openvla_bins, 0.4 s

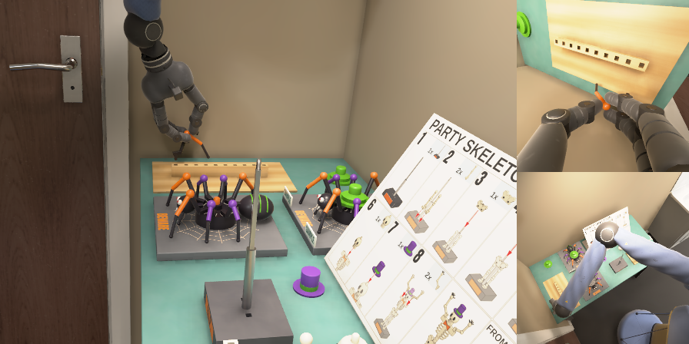R -162 -98 1239, 24 71 66, -89 44 -14, 1, tips 0 -11 177, 15 12 178, -15 12 178. Base. Camera 1276, 8 -92 -37

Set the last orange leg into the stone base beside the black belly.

129 111 121 128 128 128 0 128 128 128 128 128 128 128 128 128 128 128 128
